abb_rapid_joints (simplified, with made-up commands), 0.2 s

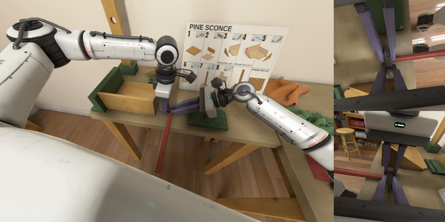R joints 61 25 -70 87 -71 55 -56, 452 96 24, -14 84 -53, 99 16 0, 21. L joints 95 36 -97 104 92 -87 -13, 444 143 16, 0 3 -100, -99 -15 -1, 20. Torso joints 296. Base. Head 20 52. Camera 141 23 418, 58 21 -79, 34 -94 0
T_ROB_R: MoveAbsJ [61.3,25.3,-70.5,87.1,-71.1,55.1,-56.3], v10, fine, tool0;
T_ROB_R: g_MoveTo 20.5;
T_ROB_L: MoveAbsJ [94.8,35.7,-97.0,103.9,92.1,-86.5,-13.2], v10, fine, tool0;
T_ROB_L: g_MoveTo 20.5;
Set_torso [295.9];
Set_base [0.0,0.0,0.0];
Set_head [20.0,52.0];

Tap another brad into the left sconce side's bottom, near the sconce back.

T_ROB_R: MoveAbsJ [59.6,25.3,-69.3,86.6,-69.3,54.8,-58.9], v40, fine, tool0;
T_ROB_R: g_MoveTo 0.2;
T_ROB_L: MoveAbsJ [94.7,35.8,-97.1,103.7,92.3,-86.7,-13.2], v20, fine, tool0;
T_ROB_L: g_MoveTo 0.0;
Set_base [0.0,0.4,0.1];
Set_head [19.9,52.0];
